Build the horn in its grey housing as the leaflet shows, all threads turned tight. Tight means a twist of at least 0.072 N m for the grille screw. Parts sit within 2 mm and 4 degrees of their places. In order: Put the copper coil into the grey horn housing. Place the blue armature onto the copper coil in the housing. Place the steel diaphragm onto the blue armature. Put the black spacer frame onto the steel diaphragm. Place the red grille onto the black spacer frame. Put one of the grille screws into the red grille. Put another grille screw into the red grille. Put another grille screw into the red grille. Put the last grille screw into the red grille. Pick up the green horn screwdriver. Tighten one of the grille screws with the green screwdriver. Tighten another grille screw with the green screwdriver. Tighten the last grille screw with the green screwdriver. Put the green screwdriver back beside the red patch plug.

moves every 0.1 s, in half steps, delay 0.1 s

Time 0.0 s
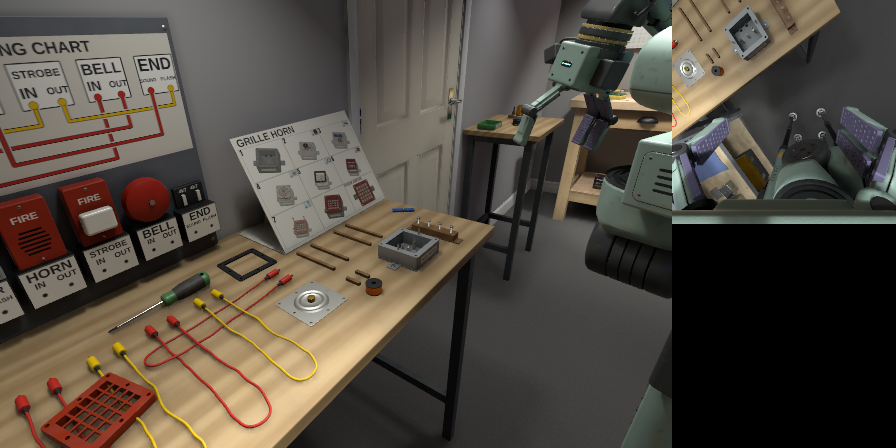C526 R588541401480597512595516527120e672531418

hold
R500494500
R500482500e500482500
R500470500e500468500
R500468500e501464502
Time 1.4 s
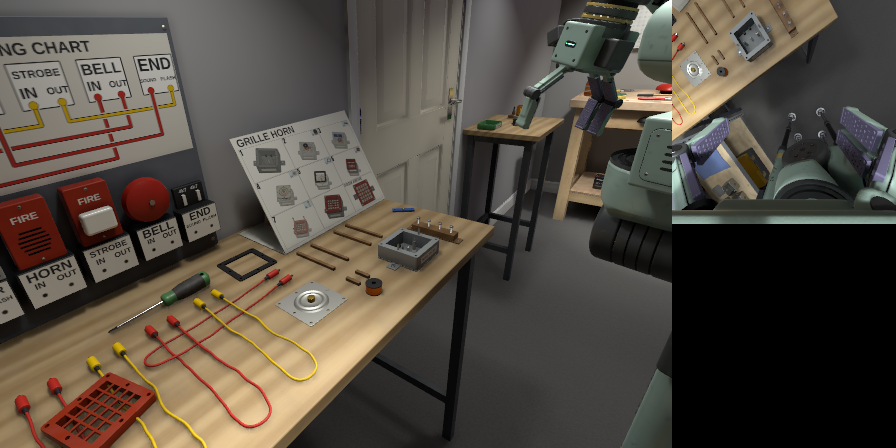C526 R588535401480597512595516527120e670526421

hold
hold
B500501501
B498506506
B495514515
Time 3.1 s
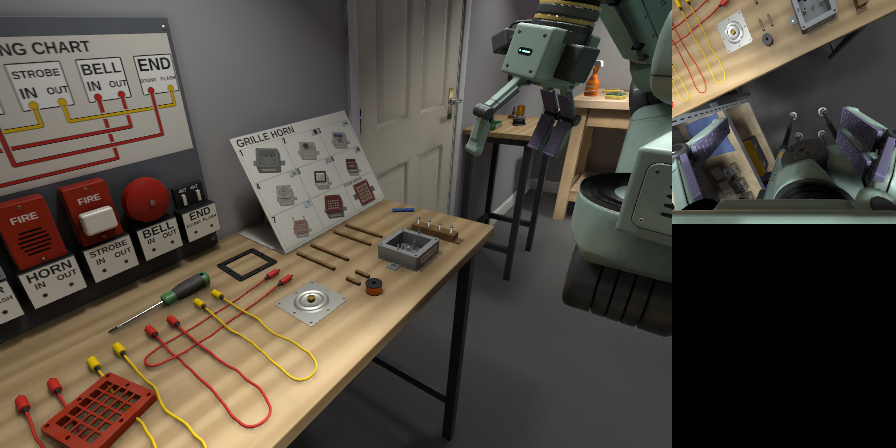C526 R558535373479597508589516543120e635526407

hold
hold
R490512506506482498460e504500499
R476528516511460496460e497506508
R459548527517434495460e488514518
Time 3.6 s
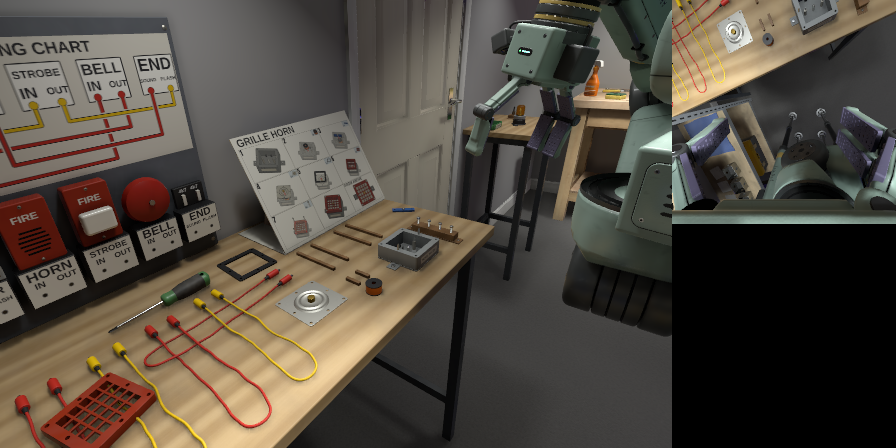C526 R557536374479597509585514550119e635526408

R448558536523416493460e476522531
R441568541527402491460e468524534
R440568539528400489460e465526538
R439570542530396488460e461528537
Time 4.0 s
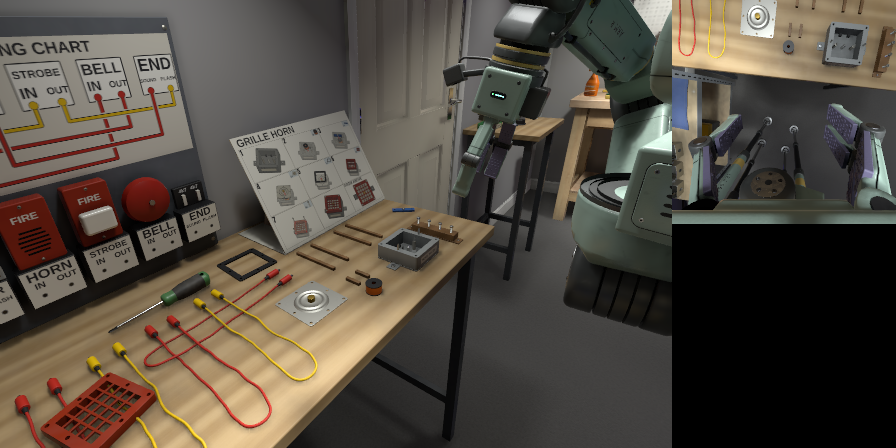C526 R546548381479597511542499591088e629531414

R439572542530396488500e462528535
R439570542530400488500e471520525
R439572542529398486500e461530531
R441570541529400486500e460532529
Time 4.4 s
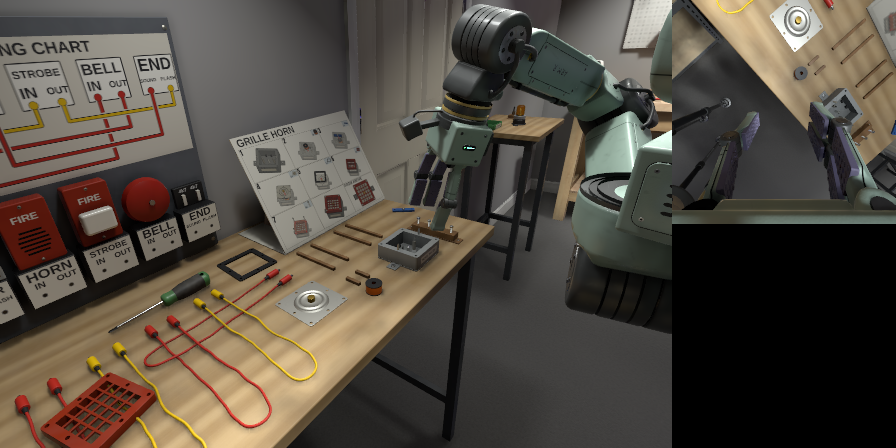C526 R534563389479597515471479593053e621536421

R439572542528400484500e458532530
R447574539517422483500e455532527
R453576534502446478500
R458580534488470475500
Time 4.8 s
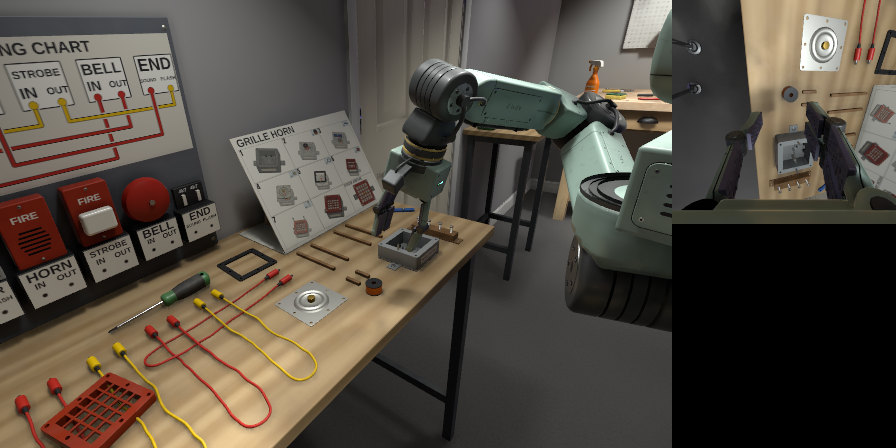C526 R523578397481597516420475555053e611543427

R463578532481488473500
R473562524480500478500
R483544516485502484500
R490524508492502490500
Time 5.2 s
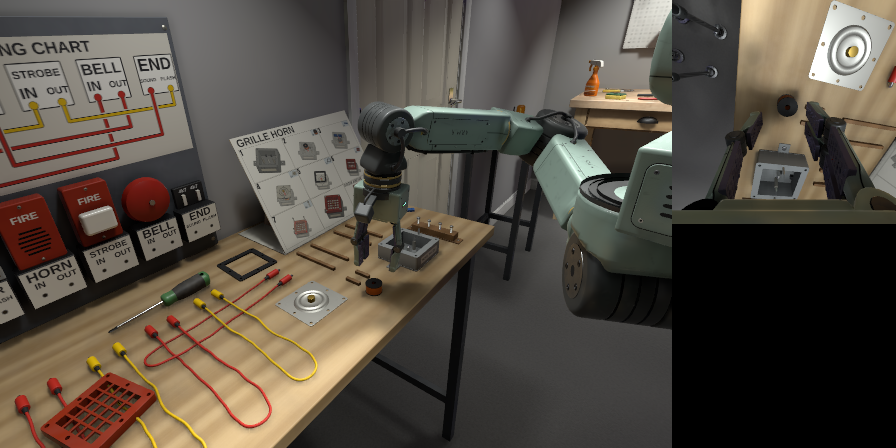C526 R516592403498600502413497549053e601548431

hold
hold
hold
hold
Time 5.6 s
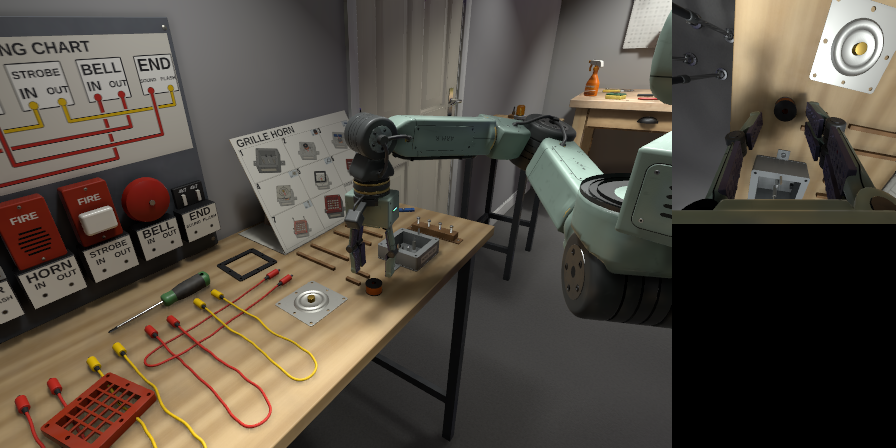C526 R515594404500600500413500549053e599549431

R499512503
R500526504
R500536504
R500536504
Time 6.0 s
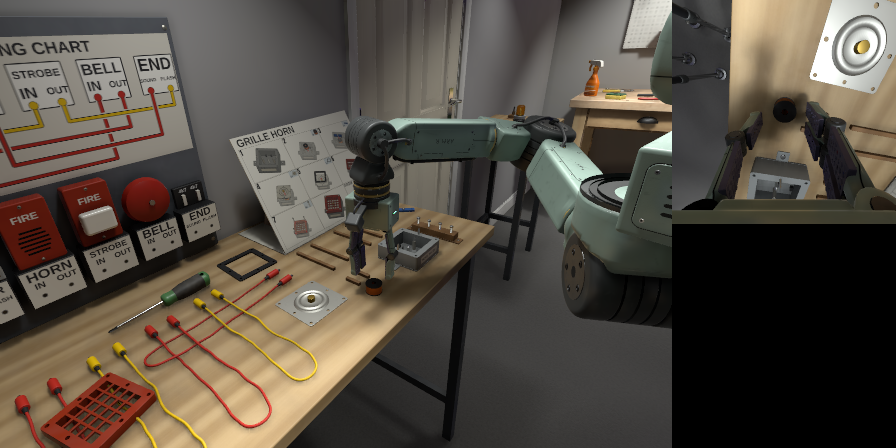C526 R515598404500600500413500550053e600551431

R501532502
R500526500
R500516500501500502500
hold
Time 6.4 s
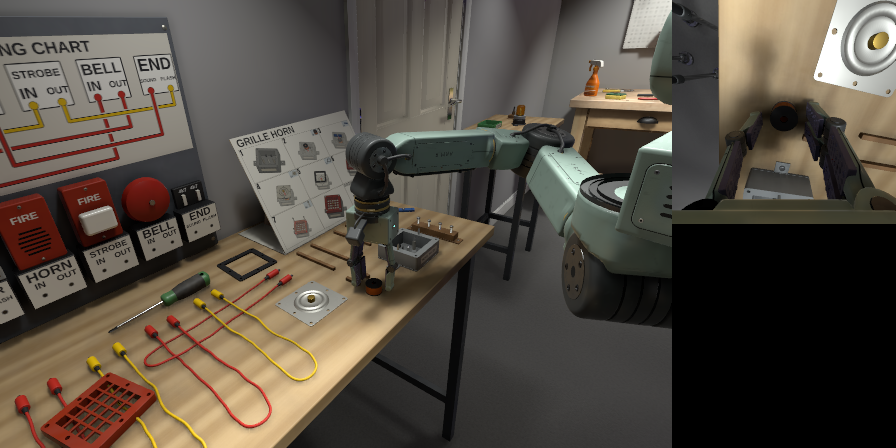C526 R515604404500600500413500550053e600553432

hold
R500500500500500500460
R500500500500500500460
R500500500500500500460
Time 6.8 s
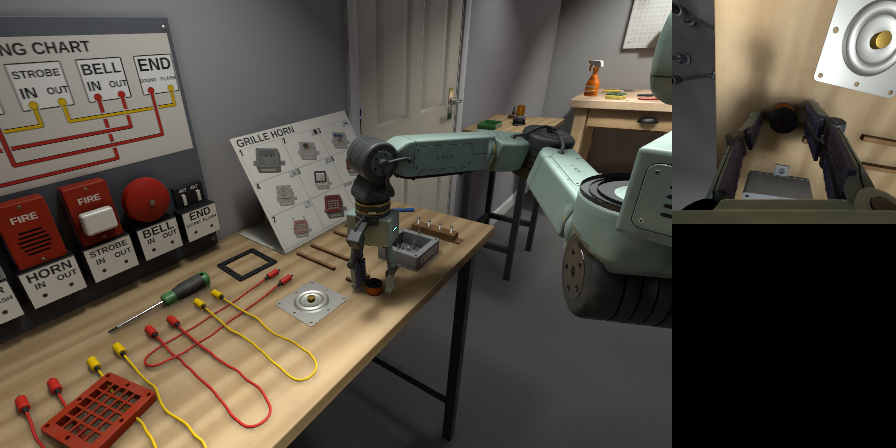C526 R515604405500600500413500550050e601554432

R500500500500500500460
R500500500500500500461
hold
hold
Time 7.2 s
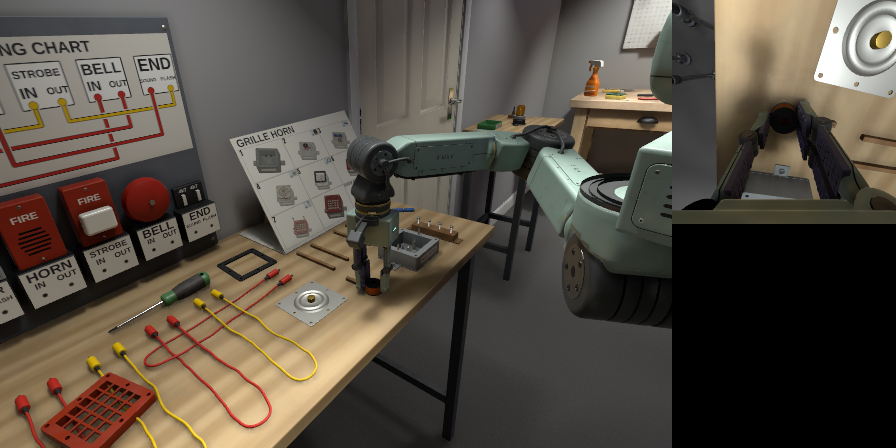C526 R515604405500600500413500550033e601554432

hold
hold
hold
R500486500
R500466500
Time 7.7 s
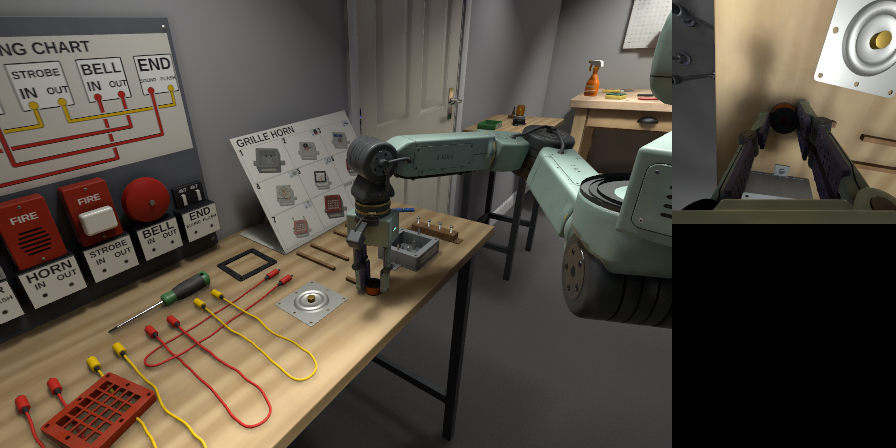C526 R515604405500600500413500550032e601553432

R500440500500502500500
R503424503500506500500e504442488
R516424524500510500500e526430479
R534438547500514500500e547452477
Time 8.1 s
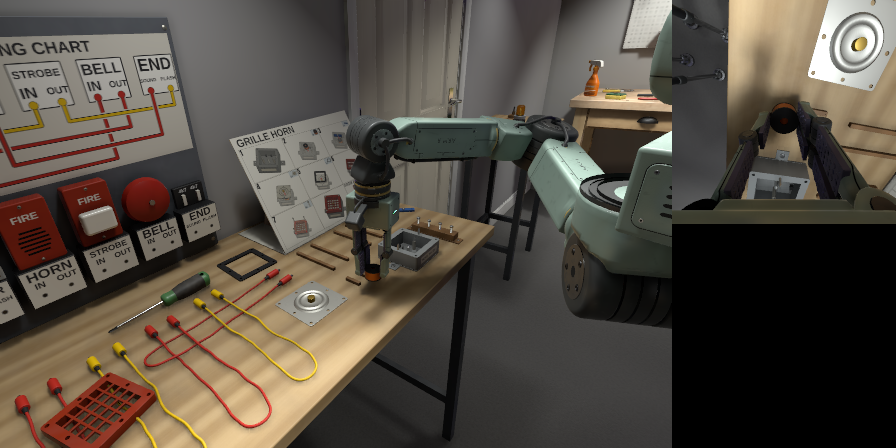C526 R515592405500600500414499552032e602543429

R550464571499514498500
R558486580499512498500
R559500584500510500500e568498475
R559500582502510499500e567482469
